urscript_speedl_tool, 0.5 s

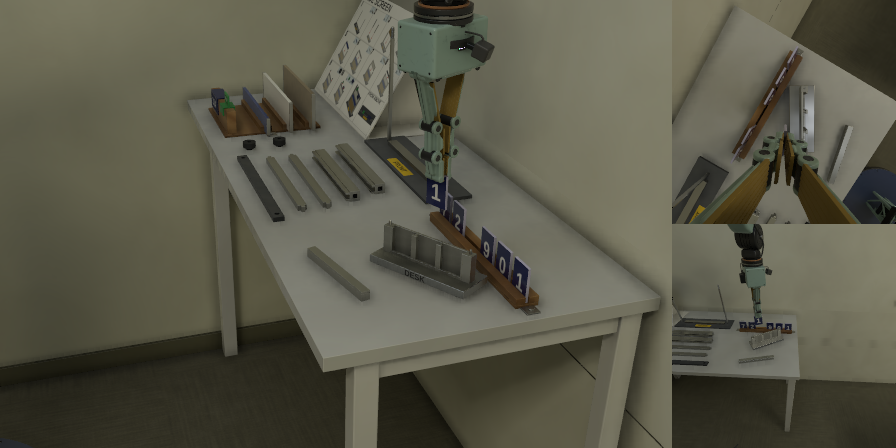R 169 514 1276, 3 100 0, -76 2 -64, 3. Camera 1485, 0 44 90, 100 0 0

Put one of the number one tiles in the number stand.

speedl(in_tool([-0.036, 0.084, 0.035, -0.01, 0.00, -0.24]), a=5)
rq_move(255)
